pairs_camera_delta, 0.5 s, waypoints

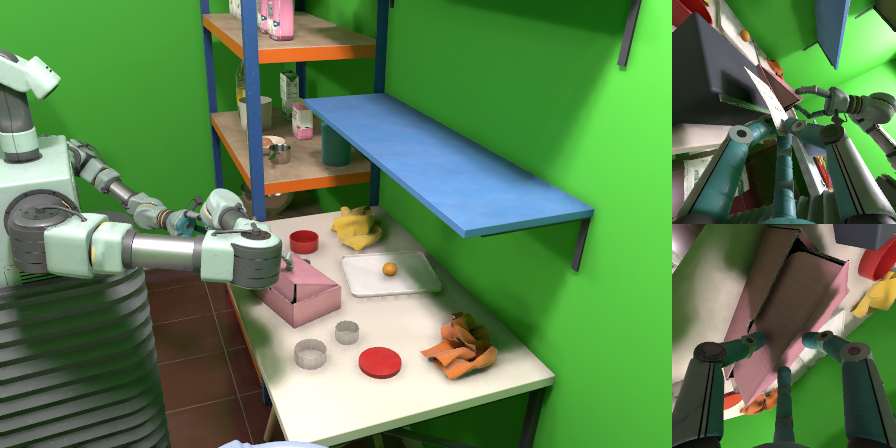R -146 107 1426, 44 58 68, 65 -73 20, 48, tips 0 -32 147, 28 16 146, -27 16 146. L -340 30 1599, 88 25 -41, 4 -89 -45, 0, tips 0 9 146, 6 -3 146, -6 -3 146. Base. Camera 846, 1 -90 -44

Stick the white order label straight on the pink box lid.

R: position x=-4 y=+12 z=+2 rotation rx=-6.0 ry=-3.2 rz=+6.4 grip=-1 thumb thumb_x=+0 thumb_y=+0 thumb_z=+0 index index_x=+0 index_y=+0 index_z=+0 middle middle_x=+0 middle_y=+0 middle_z=+0 | L: position x=+0 y=+0 z=+0 thumb thumb_x=+0 thumb_y=-8 thumb_z=-4 index index_x=-9 index_y=+5 index_z=-6 middle middle_x=+10 middle_y=+5 middle_z=-7 | base forward=+0 left=+0 turn_left=+0.0
